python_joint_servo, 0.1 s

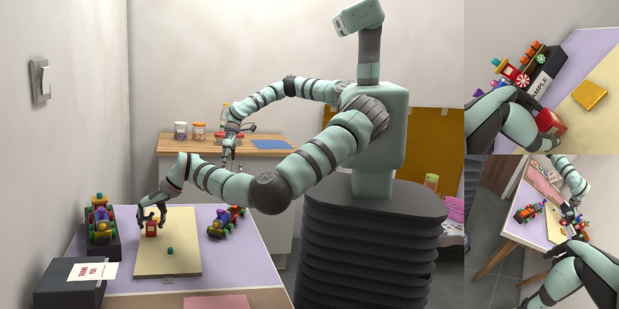R joints 85 62 -92 96 133 -46 -39, 489 -142 113, 0 -2 -100, 11 99 -2, 61, tips 13 -11 103, 13 89 104, 6 36 62. L joints 42 52 -40 89 53 -84 89, 579 324 43, 0 0 -100, -91 -41 0, 25, tips 12 -13 104, 13 -65 106, 5 -36 62. Torso joints 260. Base. Camera 145 1145 517, 24 -93 -27, -96 -26 5
right.servo_j([1.477, 1.080, -1.603, 1.677, 2.323, -0.810, -0.674])
right.gripper.move(0.061)
right.move_thumb(0.013, -0.011, 0.103)
right.move_index(0.013, 0.089, 0.104)
right.move_middle(0.006, 0.036, 0.062)
left.servo_j([0.742, 0.901, -0.697, 1.559, 0.930, -1.473, 1.556])
left.gripper.move(0.025)
left.move_thumb(0.012, -0.013, 0.104)
left.move_index(0.013, -0.065, 0.106)
left.move_middle(0.005, -0.036, 0.062)
torso.move(0.260)
base.move(0.000, 0.000, 0.000)

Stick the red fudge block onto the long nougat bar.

right.move_index(0.013, 0.088, 0.104)
right.move_middle(0.006, 0.037, 0.061)
left.servo_j([0.741, 0.902, -0.696, 1.561, 0.931, -1.475, 1.557])
left.gripper.move(0.018)
left.move_thumb(0.012, -0.018, 0.104)
left.move_index(0.013, -0.060, 0.105)
